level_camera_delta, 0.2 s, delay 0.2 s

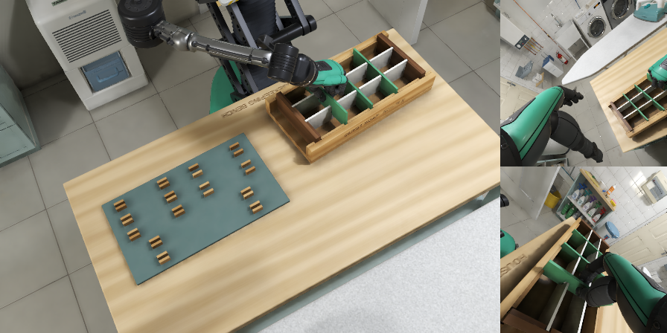R 92 953 744, 9 100 -4, 83 -5 55, 0, tips 15 39 125, 24 54 125, 7 54 126, -10 43 56, -22 42 51. L 273 653 954, 0 100 0, -50 0 87, 96, tips 15 12 123, 21 -106 124, 4 -106 125, -13 -107 122, -28 -104 102. Camera 1038, -8 86 50, 100 9 0

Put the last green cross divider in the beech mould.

R501519499501500502499t501512496i498493498m499495497r500499500l501500500 L500500500
